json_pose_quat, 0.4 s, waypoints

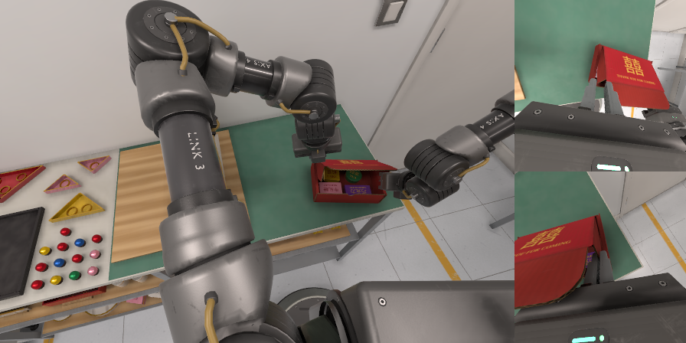R 485 -126 110, 57 -2 -82, -5 -100 -2, 2. L 503 98 213, 26 -22 -94, -3 -97 23, 16. Base. Camera 101 247 766, 54 3 -84, 0 -100 -3
{"right": {"position": [0.485, -0.126, 0.110], "rotation": [0.001, -0.954, 0.029, -0.299], "gripper": 0.002}, "left": {"position": [0.503, 0.098, 0.213], "rotation": [0.114, 0.985, 0.002, 0.132], "gripper": 0.016}, "base": [0.000, 0.000, 0.000]}

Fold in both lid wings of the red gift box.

{"right": {"position": [0.486, -0.126, 0.110], "rotation": [0.003, -0.954, 0.029, -0.299], "gripper": 0.000}, "left": {"position": [0.503, 0.005, 0.225], "rotation": [0.171, 0.979, 0.008, 0.113], "gripper": 0.060}}
